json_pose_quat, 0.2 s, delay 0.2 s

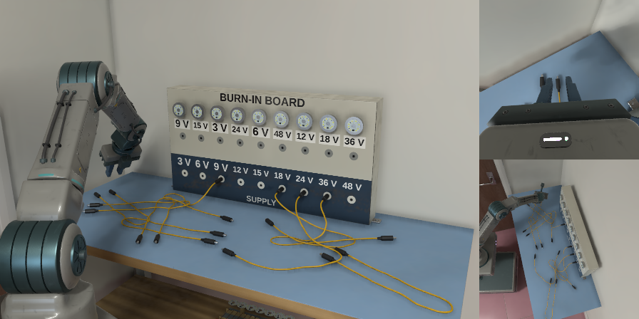R 566 543 79, 12 64 -76, 98 -19 -1, 26. Base. Camera -253 -696 545, 72 63 -29, 66 -75 -2
{"arm": {"position": [0.566, 0.543, 0.079], "rotation": [0.221, -0.726, -0.595, -0.264], "gripper": 0.026}, "base": [0.000, 0.000, 0.000]}

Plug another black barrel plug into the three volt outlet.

{"arm": {"position": [0.561, 0.553, 0.067], "rotation": [0.222, -0.717, -0.608, -0.258]}}
